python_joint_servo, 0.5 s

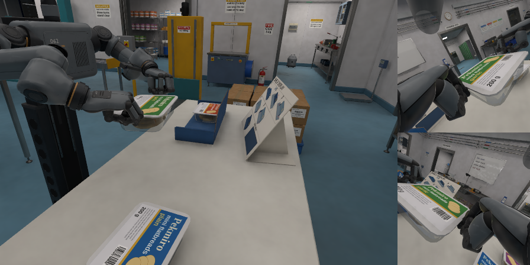R joints 46 71 -38 84 117 -42 -25, 695 -284 238, 17 44 -88, 79 47 39, 0, tips 24 44 81, 24 48 124, 6 44 75, -13 41 67. L joints 46 30 -52 106 9 -58 67, 641 -67 241, 36 -34 -87, -87 20 -44, 0, tips 24 -43 81, 24 -47 124, 6 -44 75, -13 -40 67. Torso joints 715. Base. Camera 1088 -730 476, -37 83 -42, 91 42 3
right.servo_j([0.809, 1.243, -0.660, 1.474, 2.051, -0.740, -0.435])
right.gripper.move(0.000)
right.move_thumb(0.024, 0.044, 0.081)
right.move_index(0.024, 0.048, 0.124)
right.move_middle(0.006, 0.044, 0.075)
right.move_ring(-0.013, 0.041, 0.067)
left.servo_j([0.810, 0.524, -0.900, 1.847, 0.157, -1.011, 1.170])
left.gripper.move(0.000)
left.move_thumb(0.024, -0.043, 0.081)
left.move_index(0.024, -0.047, 0.124)
left.move_middle(0.006, -0.044, 0.075)
left.move_ring(-0.013, -0.040, 0.067)
torso.move(0.715)
base.move(0.000, 0.000, 0.000)

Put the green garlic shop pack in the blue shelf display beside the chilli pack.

right.servo_j([0.811, 1.250, -0.667, 1.499, 2.043, -0.731, -0.420])
right.move_thumb(0.024, 0.045, 0.081)
right.move_index(0.024, 0.055, 0.126)
right.move_ring(-0.013, 0.040, 0.067)
left.servo_j([0.819, 0.518, -0.906, 1.848, 0.160, -1.019, 1.167])
left.move_thumb(0.024, -0.044, 0.080)
left.move_index(0.025, -0.055, 0.126)
